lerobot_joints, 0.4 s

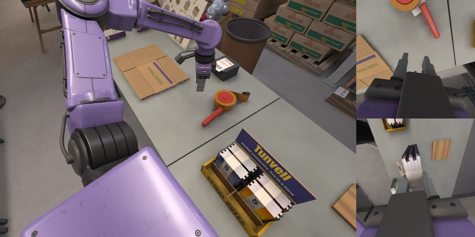R joints 132 57 88 108 -3 -145 25, 403 -232 451, 8 -1 -100, 100 -2 8, 34. L joints 151 55 13 103 -40 -78 2, 480 399 197, 0 0 -100, -64 -77 0, 37. Torso joints 756. Base. Head 52 55. Camera 95 56 681, 35 45 -82, 78 -62 0
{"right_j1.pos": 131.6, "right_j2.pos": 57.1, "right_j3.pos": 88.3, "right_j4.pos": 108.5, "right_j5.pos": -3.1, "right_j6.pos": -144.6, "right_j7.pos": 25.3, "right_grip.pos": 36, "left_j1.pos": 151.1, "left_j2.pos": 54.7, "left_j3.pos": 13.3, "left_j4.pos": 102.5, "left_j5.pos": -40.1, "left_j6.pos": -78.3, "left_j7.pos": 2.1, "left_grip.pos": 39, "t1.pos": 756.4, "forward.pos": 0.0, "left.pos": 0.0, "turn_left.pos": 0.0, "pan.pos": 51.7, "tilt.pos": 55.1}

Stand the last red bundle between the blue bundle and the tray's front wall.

{"right_j1.pos": 127.3, "right_j2.pos": 45.9, "right_j3.pos": 94.2, "right_j4.pos": 117.5, "right_j5.pos": -11.6, "right_j6.pos": -129.0, "right_j7.pos": 34.6, "right_grip.pos": 25, "left_j1.pos": 151.2, "left_j2.pos": 54.8, "left_j3.pos": 13.3, "left_j4.pos": 102.6, "left_j5.pos": -40.1, "left_j6.pos": -78.3, "left_j7.pos": 2.0, "left_grip.pos": 39, "t1.pos": 756.3, "forward.pos": 0.0, "left.pos": 0.0, "turn_left.pos": 0.0, "pan.pos": 51.6, "tilt.pos": 55.0}
